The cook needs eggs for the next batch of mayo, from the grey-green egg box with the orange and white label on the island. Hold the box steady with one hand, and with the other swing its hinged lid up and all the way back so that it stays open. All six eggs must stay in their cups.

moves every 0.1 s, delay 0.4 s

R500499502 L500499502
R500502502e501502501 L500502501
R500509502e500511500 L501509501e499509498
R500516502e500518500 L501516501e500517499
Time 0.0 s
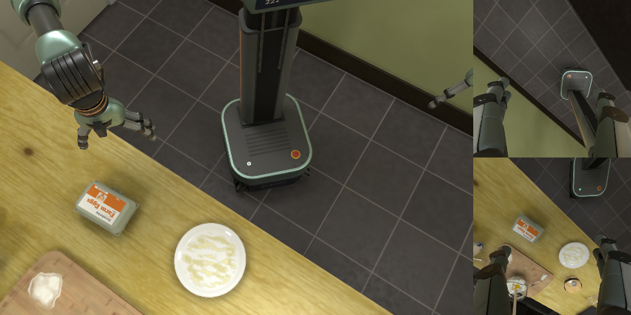C568 R434685335500600500598500519126t500425646i512574647m488574647e400638407 L641712372500600500402500481126t500575645i512426647m488426647e654601430

R500518502e500518500 L500518501e500519500
R500514502e500515500 L500515501e499516500
R500506502e501506501
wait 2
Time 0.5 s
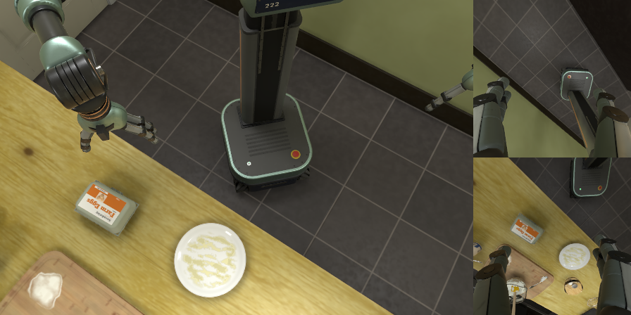C568 R434690335500600500598500519126t500425646i512574647m488574647e400642406 L641717372500600500402500481126t500575645i512426647m488426647e654604429

R500500503
hold
R500500502
R497503502502503498500 L499502501499502502500
R494506503505506495500 L497505501497503504500
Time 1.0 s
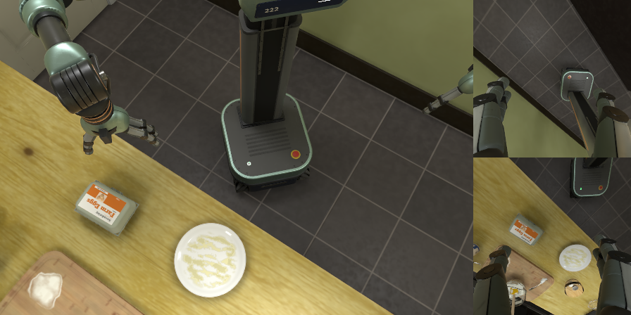C568 R434692335500600500598500519126t500425646i512574647m488574647e400646406 L640720372500600500402500481126t500575645i512426647m488426647e654608429

R489512503508511491500 L494510499494506507500
R485516503511515488500e500508497 L491514498490509510500
R483520502513518485500e501506498 L487516497487510511500
R482520504513519485500e500506497 L486516496486510511500e525543526
R482521504512520484500e500511498 L484516496486510510500
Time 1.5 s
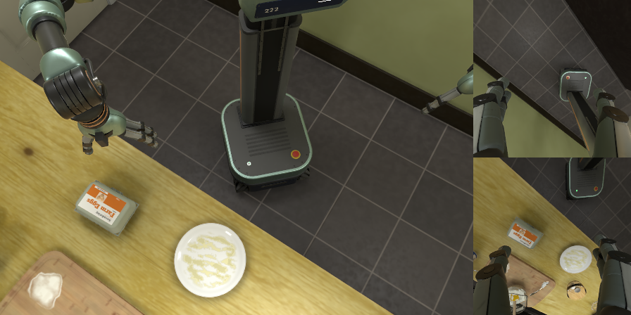C568 R432695335507600506599493511126t500425646i512574647m488574647e400649406 L639722371495600496401494486126t500575645i512426647m488426647e658612432

R482522504512520484500e501509498 L483516496486510510500
R482519504510520485500e500514499 L483513497485509509500e517557531
R482520504509520486500 L484515499485508508500e513571536
R484519505508520486500e500514501 L483515498485508507500e506571534
R484520506508521485500e500507501 L483516498485508507500e498566528
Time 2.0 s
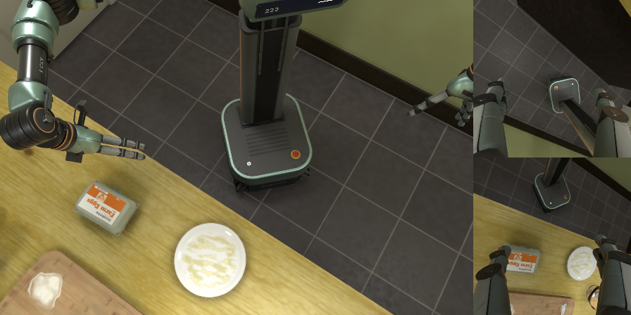C568 R423706336539590520590467473126t500425646i512574647m488574647e400654404 L631730368474593475404475508126t500575645i512426647m488426647e671634445

R483520504507522485500e500503502 L482517497485507506500
R483521503506522486500e500508503 L481518496485506505500e482574528
R483521504505522486500e499510504 L480518495485505504500e473580529
R483521505504523486500e499514507 L479518495485504504500
R483522505504524486500e499517510 L478519497485504504500
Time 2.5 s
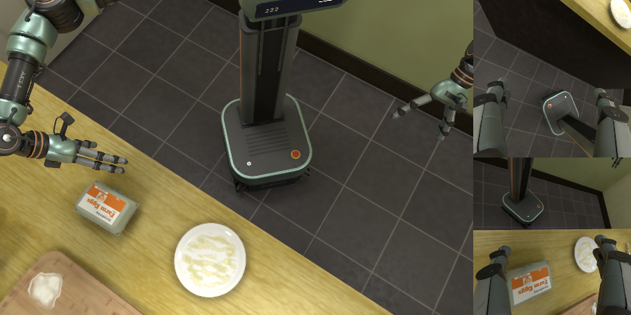C568 R415716338568572512561452437126t500425646i512574647m488574647e400660405 L621739365457579457410468530126t500575645i512426647m488426647e673668461

R484522505504525486500 L477520496485503503500
R484522505504525486500 L477519495485503502500
R484522505504525486500 L476518495485502502500
R484522505503525486500 L476517495486502501500
R484520506503524486500 L477516494487502501500
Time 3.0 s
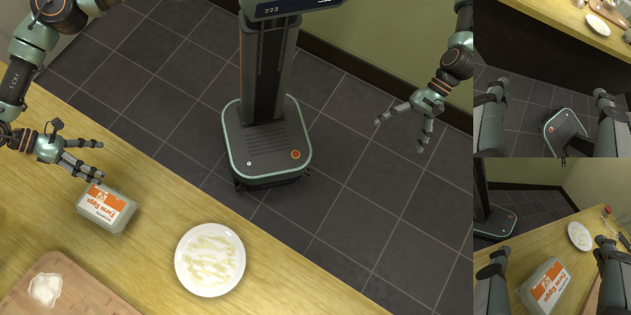C568 R407727338584552485517448416126t500425646i512574647m488574647e400667408 L610748362449563441415472545126t500575645i512426647m488426647e656703474

R485520506503524486500 L478516494488501500500
R486520505504525486500 L478516494488501500500
R486520504504525486500 L478515494488500499500
R486520503504524486500 L478515494489500499500
R486520503505524485500 L478515494489500499500
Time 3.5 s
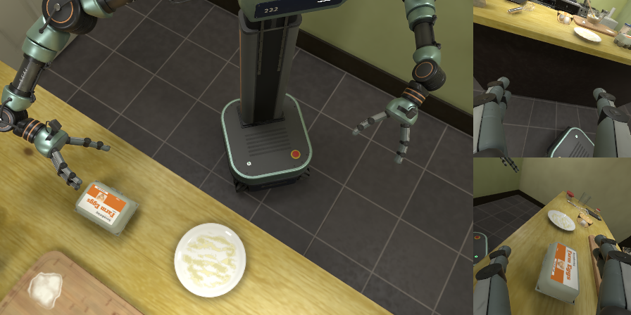C568 R398738340580533450466456417126t500425646i512574647m488574647e400679416 L598757358445546430417483553126t500575645i512426647m488426647e630724478

R486521503505524484500 L477516494489500498500
R488519503505522486500 L478514495491499498500
R489517503505519487500 L479512496492499498500
R492514504504515490500 L484509497494499499500
R495509503502510493500 L490506498496500499500
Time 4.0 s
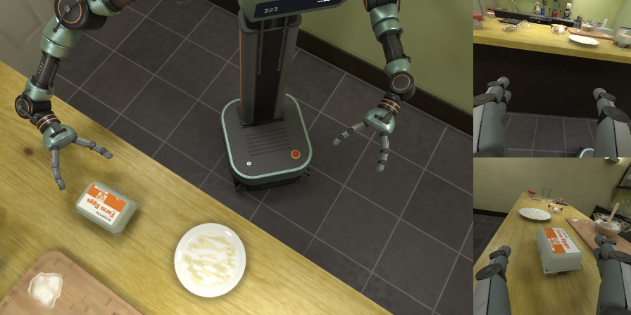C568 R389749341558519421424478438126t500425646i512574647m488574647e403687426 L585765354446532422417496555126t500575645i512426647m488426647e606732477

R498504501501505497500 L495502499
hold
L501500501500500500500
R501498501500500500500 L501500501
hold
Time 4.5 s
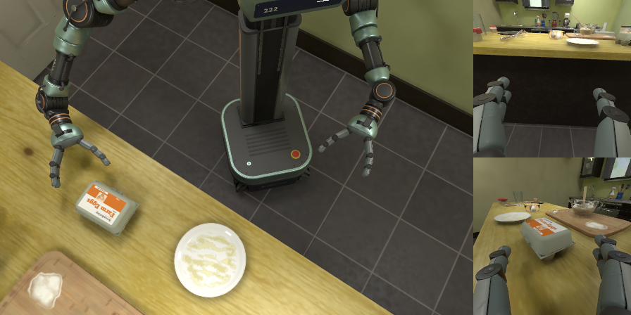C568 R385756341542516411410494457126t500425646i512574647m488574647e404691430 L578769352448526419416503554126t500575645i512426647m488426647e595734476

hold
hold
hold
R502497501 L502499501
hold
hold
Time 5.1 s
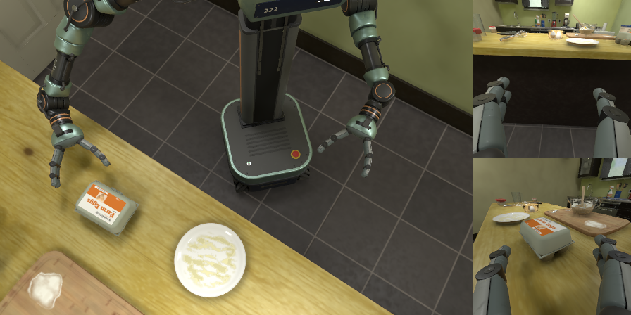C568 R385756341541516410410495457126t500425646i512574647m488574647e404691430 L578769352448526419416503555126t500575645i512426647m488426647e595734476

hold
Rt500492496i500509496m500502499
Rt500490495i500520489
Rt500491495i500522487m500502499
Ri500521486
Ri500514490
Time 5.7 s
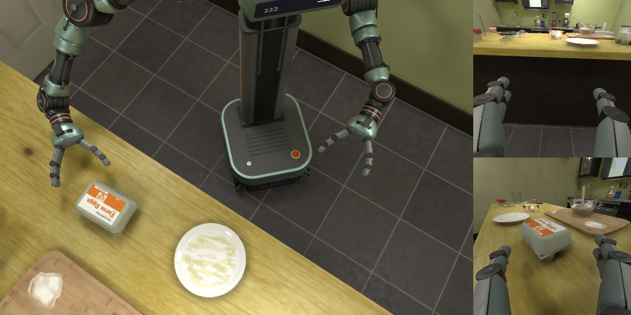C568 R385756341541516410410494457126t500425645i512574647m488574647e404690431 L578769352448526419416503555126t500575645i512426647m488426647e595734476

hold
Ri500503497
hold
hold
R504501495
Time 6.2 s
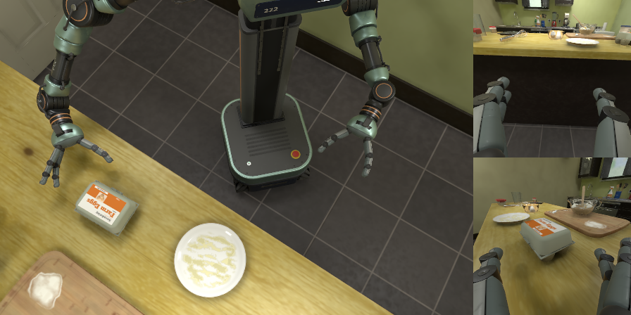C568 R385756341541516410410494457126t500415640i512602630m488576646e404690431 L578769352448526419416503555126t500575645i512426647m488426647e595734476

R507505488
R510512481
R511518478
R512521475
R512519475
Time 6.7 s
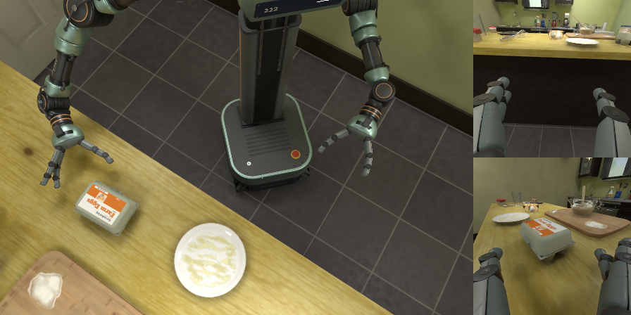C568 R386757339541516410410495457126t500415640i512601631m488576646e405692430 L578769352448526419416503555126t500575645i512426647m488426647e595734476

R512513477
R511507480
R509502484
R507501488
R505500491500499500500 L501499501
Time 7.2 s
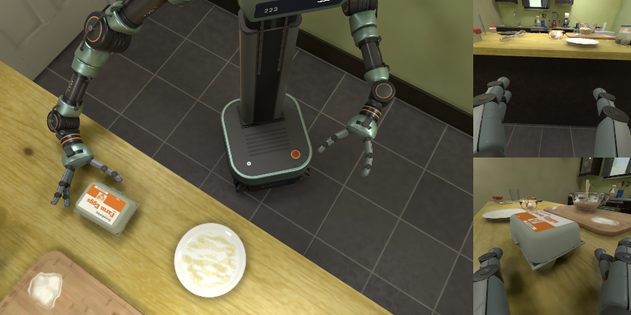C568 R392766327542516410410495457126t500415640i512601631m488576646e414706420 L578769352448526419416503554126t500575645i512426647m488426647e595734476

R504500492
R504500495
R503500497
hold
R501498500
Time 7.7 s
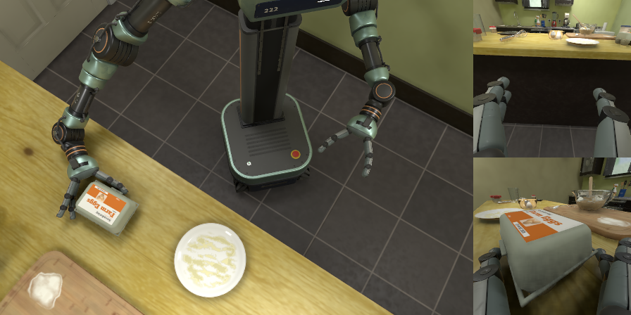C568 R395768320542516411410495456126t500415640i512601631m488576646e417709414 L578769352448526419416503554126t500575645i512426647m488426647e595734476

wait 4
Rm500494501
Rm500483505
Rm500475506
Rm500475505
Rm500475503
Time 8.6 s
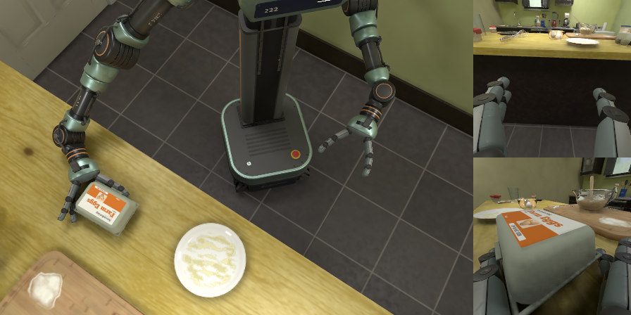C568 R395768319542516411410495456126t500415640i512601631m488575646e418709413 L578769352448526419416503555126t500575645i512426647m488426647e595734476

Rm500475500
Rm500475499
Rm500475498
Rt500502502m500475498
Rt500504503m500475497
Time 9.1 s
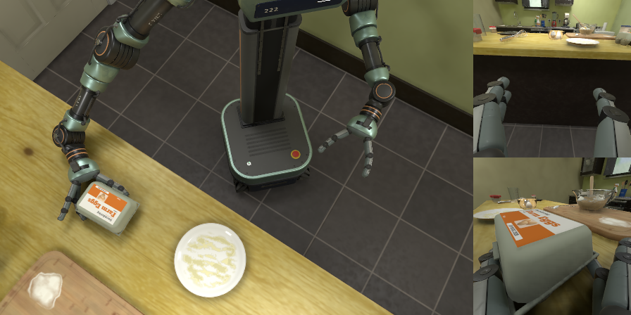C568 R395768319542516411410495456126t500415640i512601631m488546652e418709413 L578769352448526419416503555126t500575645i512426647m488426647e595734476

Rt500506504
Rt500508505
R501498501
R501496501
R500493501
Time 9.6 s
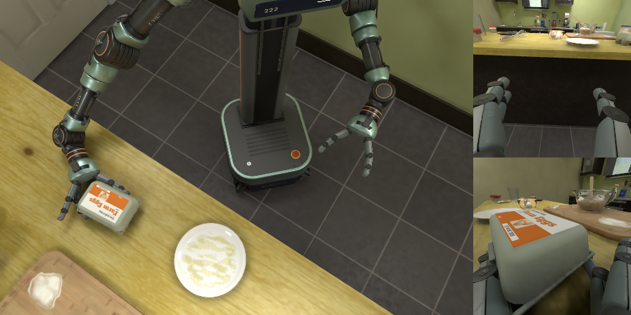C568 R395768319542516411410494456126t500412639i512601631m488541652e418710413 L578769352448526419416503555126t500575645i512426647m488426647e595734476

R500489501
R501487501
R502487501500500500500
R502489502
hold
R501496501
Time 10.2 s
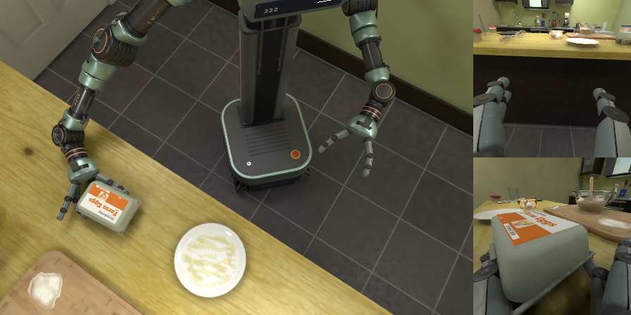C568 R395766319542516411410494456126t500413640i512601631m488541652e415707417 L578769352448526419416503555126t500575645i512426647m488426647e595734476

hold
hold
hold
hold
R501497502
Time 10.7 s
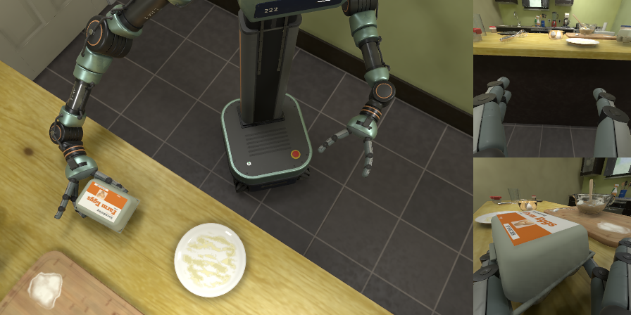C568 R395763319542517411410494456126t500413640i512601631m488541652e413705419 L578769352448526419416503555126t500575645i512426647m488426647e595734476

R500497502
R500497502
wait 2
R506497502500499499500
R511496501500498499500
R520495501500495500500
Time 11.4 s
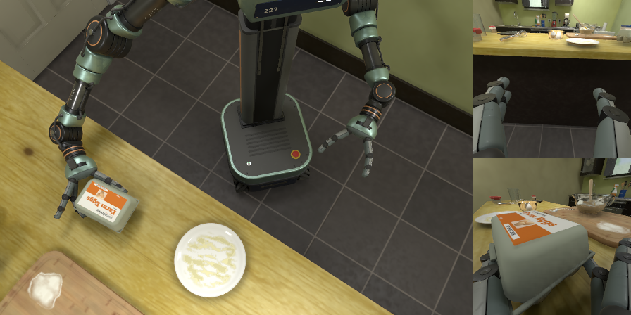C568 R395763319542517411410494456126t500413640i512601631m488541652e413705419 L578769352448526419416503555126t500575645i512426647m488426647e595734476

R529493501499492500500
R540492502499490499500
R548491502499488499500
R551491502500488499500
R553491503500488499500
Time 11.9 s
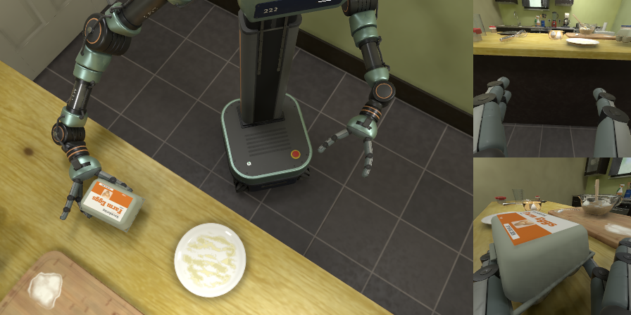C568 R403762319548517414413494451126t500413640i512601631m488541652e412704421 L578769352448526419416503555126t500575645i512426647m488426647e595734476

R553491504499489499500
R554491504499489499500
R554492505499489499500
R553494506499490499500
R554496508500491499500
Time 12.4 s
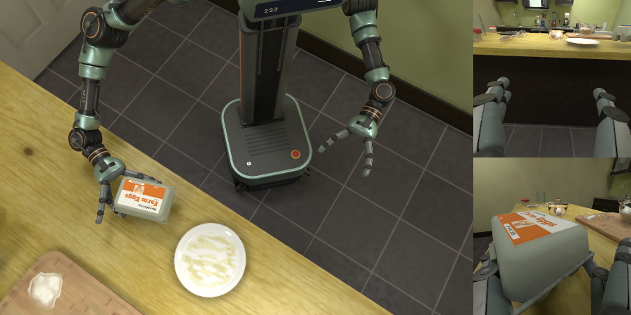C568 R429759320564515425425495434126t500413640i512601631m488541652e411703425 L578769352448526419416503555126t500575645i512426647m488426647e595734476

R552498509500492500500
R552500512500493500500
R551501514500494500500
R551502516500495499500
R551504518500495499500
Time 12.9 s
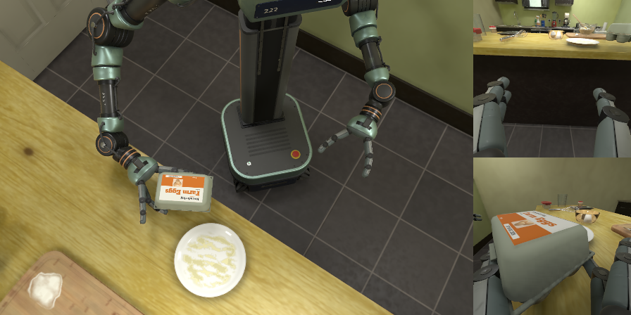C568 R457757323576514437437494423126t500413640i512601631m488541652e414707428 L578769352448526419416503555126t500575645i512426647m488426647e595734476

R552505519500496499500
R551505520500497500500
R551506520
R551507519
R552508516500501499500
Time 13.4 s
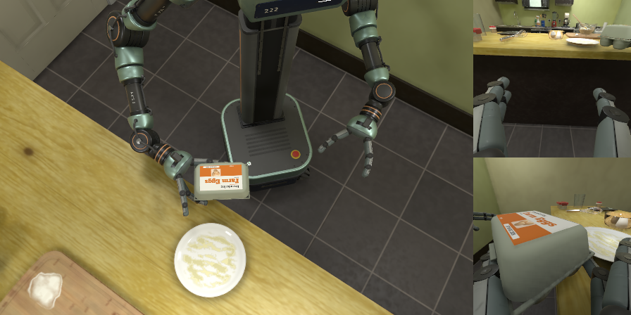C568 R483760331581513443443494418126t500413640i512601630m488540652e424717435 L578769352448526419416503554126t500575645i512426647m488426647e595734476

R552509512500502499500
R551511505500503500500
R551512499501503501500
R549513493
R548512490
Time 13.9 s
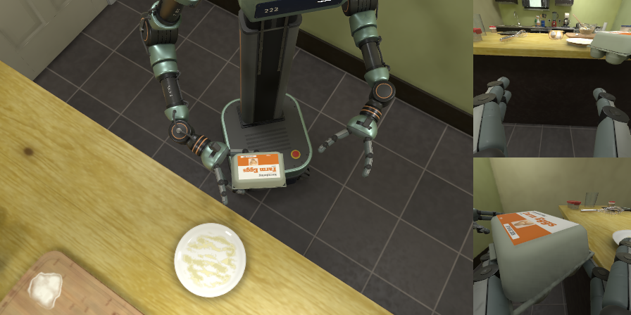C568 R510764339581513443443494418126t500413640i512601630m488540652e446729445 L578769352448526419416503554126t500575645i512426647m488426647e595734476

R543509489
R538505491
R529502494500499500500
R522500496
R515500498500499499500
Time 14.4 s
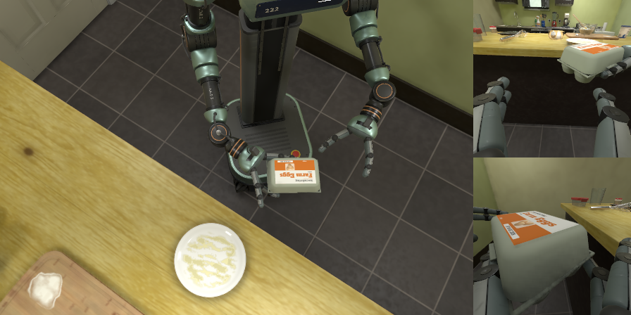C568 R535771335579514440440494420126t500413640i512601630m488540652e474736444 L578769352448526419416503554126t500575645i512426647m488426647e595734476

R509499499
R504499500
hold
hold
hold
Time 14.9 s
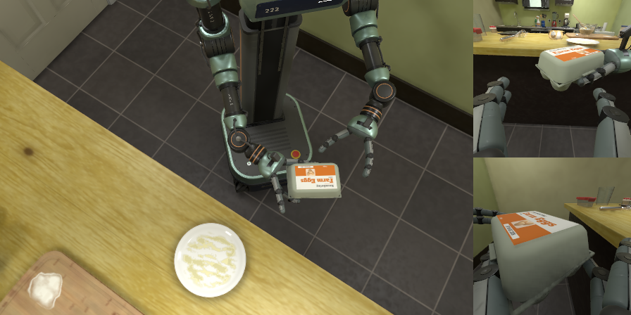C568 R546772333580513441441494419126t500413640i512601630m488540652e484737440 L578769352448526419416503554126t500575645i512426647m488426647e595734476

hold
hold
R498499501
hold
hold
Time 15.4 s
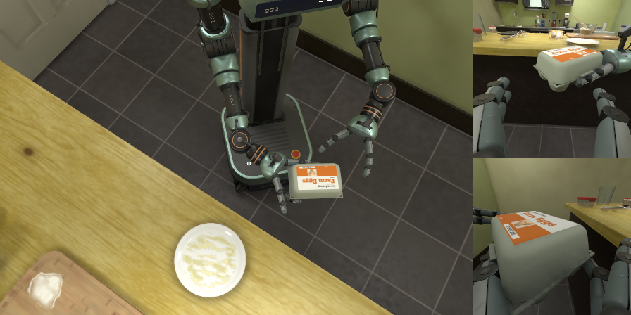C568 R547772333580513441441494419126t500413640i512602630m488540652e484737440 L578769352448526419416503555126t500575645i512426647m488426647e595734476

hold
L498500498501500502500
L497501493502500504500
L495501487
L493500482
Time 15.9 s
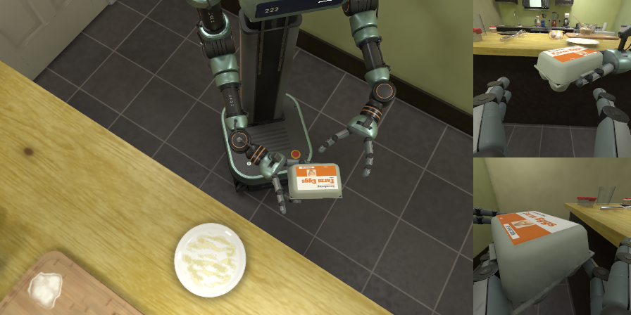C568 R546772332580513441441494419126t500413640i512602630m488540652e484737440 L578769352448526419416503555126t500575645i512426647m488426647e595734476

L493499481
L495499484
L498499491
L499499496
L500498499
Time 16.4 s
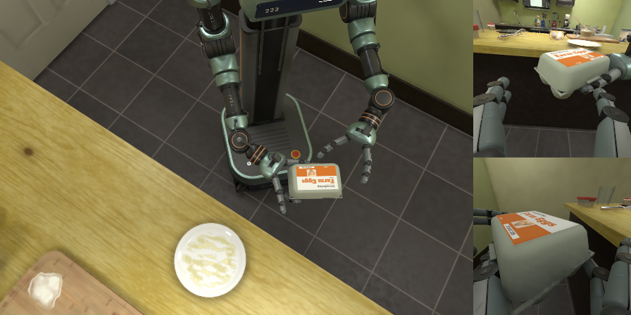C568 R546772332580513441441494419126t500413640i512602630m488540652e484737440 L576770345447525419416499555126t500575645i512426647m488426647e592736468

L500496499t500498501
L500494499t500497501
L499492499
L499490500
L500489500t500496502
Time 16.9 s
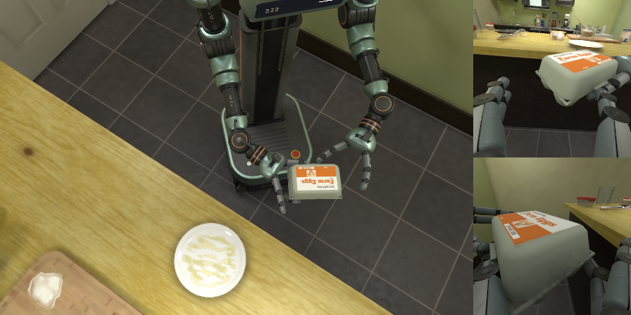C568 R546772332580513441441494419126t500414640i512602630m488540652e484737440 L575770342446525420417499555126t500577645i512426647m488426647e592736466

R500499502 L500492500
Lt500496502
hold
hold
L499494499t500496502
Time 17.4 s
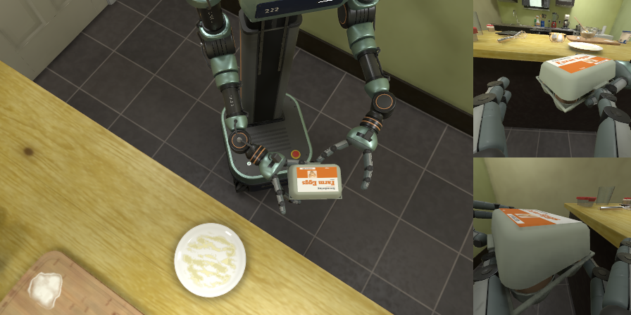C568 R546772332580513441441494419126t500414640i512602630m488540652e484737440 L575766342446525420417499555126t500576645i512426647m488426647e592736466

L499489498
L499481495
L499475491
L498470485t500500499
L498468480t500502499
L499469474
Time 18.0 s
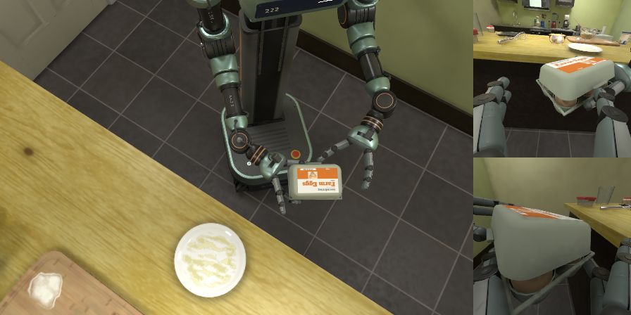C568 R546772332580513441441494419126t500414640i512602630m488540652e484737440 L575764341446525420417499555126t500575646i512426647m488426647e592736466

L499473469t500502499
L499478462
L500484456
L500493454
L500500453
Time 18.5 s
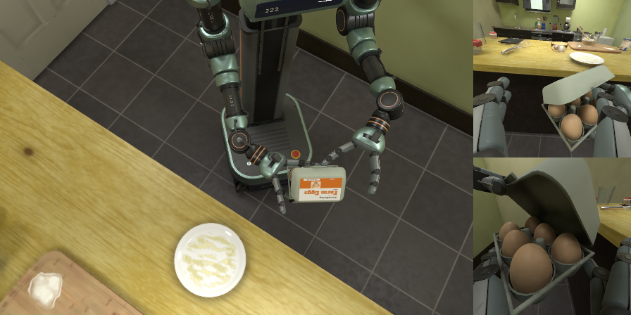C568 R546773332580513441441494419126t500414640i512602630m488540652e484737440 L575750332447525419416499555126t500574646i512426647m488426647e590737458

L500509458500500500500
L500514462
L501518469
L500519476
L500517484
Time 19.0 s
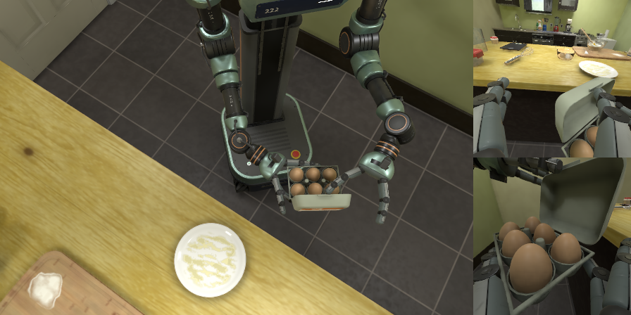C568 R546773332580513441441494419126t500414640i512602630m488540652e484737440 L575744307447525419416499555126t500575645i512426647m488426647e591736431

L500512490
L500506496
hold
hold
hold
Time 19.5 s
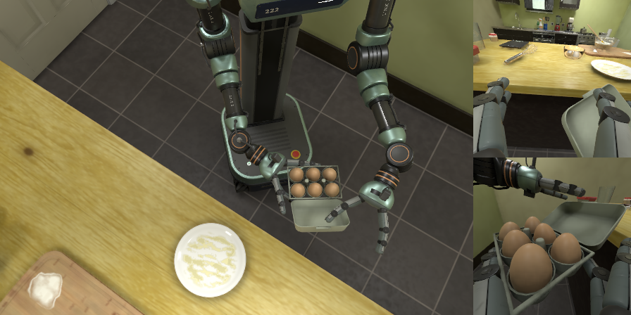C568 R546773332580513441441494419126t500414640i512602630m488540652e484737440 L575754293446525419416498555126t500575645i512426647m488426647e593732419

hold
hold
L499498501
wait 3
R496498502 L505495505
R491498503 L511490510
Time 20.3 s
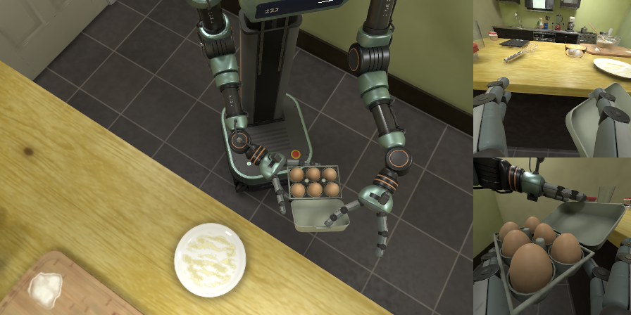C568 R546773332580513441441494419126t500414640i512602630m488540652e484737440 L575755292447525419416499555126t500575645i512426647m488426647e593731418

R483497505 L519486515
R476496508501501500500 L523484517
R466494511 L524483517
R459491512500501500500 L522484516
R454488514 L517487513
R451487515500499499500 L512491509
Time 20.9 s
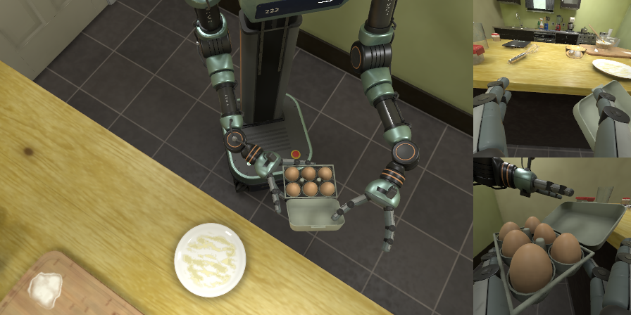C568 R540772334580514441441494419126t500414640i512602630m488540652e479737442 L582750297447525419416499555126t500575645i512426647m488426647e598733423

R448486514500497498500 L506494505
R447486511499497498500
R446487505499497499500
R447490500500497499500
R448491494
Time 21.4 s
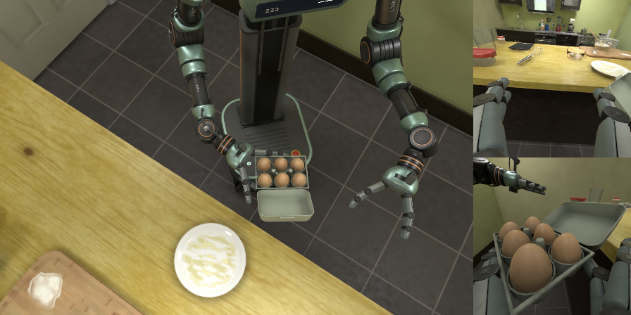C568 R516767340580514442442495419126t500414640i512602630m488540652e454732447 L590745303447525419416498555126t500575645i512426647m488426647e605734428

R447492491500500500500
R448491487499502500500 L501499502
R449492486499503500500
R449492484500504499500
R449493484500505499500
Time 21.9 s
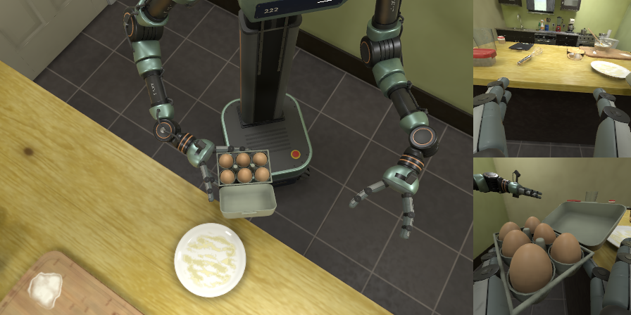C568 R491763340583514446446495416126t500414640i512602630m488540652e430721443 L589745302447525419416499555126t500575645i512426647m488426647e605734428

R450494484500506500500
R450495484500506500500
R450496485500507500500
R449497486500508500500
R450499488501509500500
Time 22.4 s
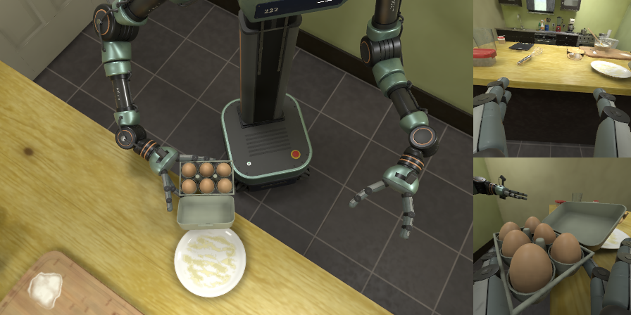C568 R461759331579514440440494420126t500414640i512602630m488540652e414707432 L589745303447525419416499555126t500575645i512426647m488426647e605734428

R449501489501510500500
R449502490500511500500
R448502491500511500500
R448503493500512500500
R449503495500513500500
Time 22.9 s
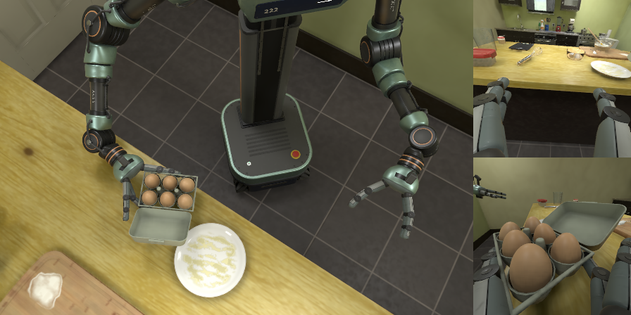C568 R434759323570516430430495429126t500414640i512602630m488540652e411703426 L589745303447525419416499555126t500575645i512426647m488426647e605734428

R452503497500513500500
R457503499501512500500
R464503501501510500500
R472502502500508500500
R482503502500506500500
